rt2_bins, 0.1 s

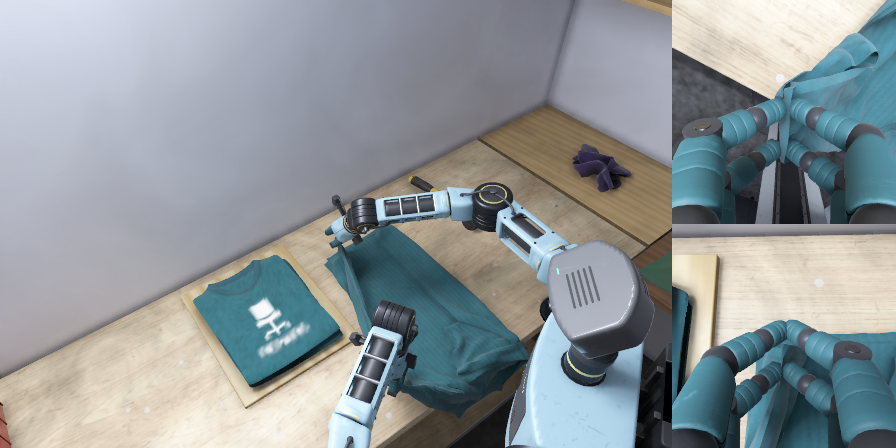R 687 -344 990, 51 -25 -82, -47 -88 -3, 0, tips 19 -3 131, 19 6 133, -19 6 130, -19 -7 130. L 371 30 1036, -1 0 -100, 1 -100 0, 0, tips 18 10 129, 19 -6 127, -19 -8 128, -19 7 128. Base. Camera 193 542 2049, 35 -62 -71, -89 -44 -5

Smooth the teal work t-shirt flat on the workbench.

0 131 133 130 129 127 129 254 128 128 128 128 128 128 128 128 128 128 128 128 129 129 127 128 127 129 255 128 128 128 128 128 128 128 128 128 128 128 128 128 128 128
